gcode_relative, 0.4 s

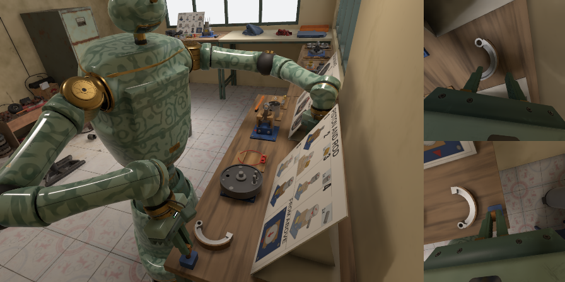R 471 -311 60, 29 6 -95, 22 -97 1, 9. L 619 244 67, 0 0 -100, 93 -36 0, 50. Base. Camera 755 -541 582, -51 67 -54, 82 56 -8

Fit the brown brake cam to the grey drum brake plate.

T1 G91 G1 X-13.0 Y64.9 Z43.0 A0.0 B0.0 C0.0 S0.0
